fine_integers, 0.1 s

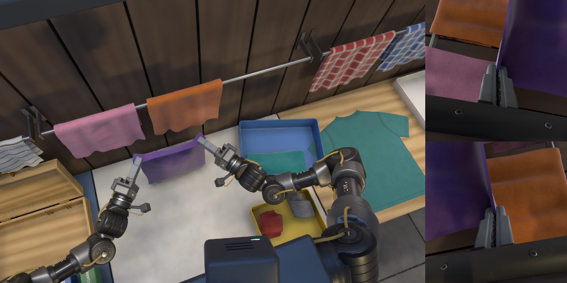R 537 -92 322, 82 57 10, -12 0 99, 3. L 535 122 323, 78 -62 10, 12 0 -99, 3. Camera 110 24 1284, 39 -14 -91, -33 -94 0
53679,-9236,32205,7513,15557,16596,307,53520,12195,32289,-6987,15954,-16967,288

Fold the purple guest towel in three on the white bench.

52191,-9367,31005,8320,16603,16616,0,52020,12115,30989,-7983,16908,-16907,68
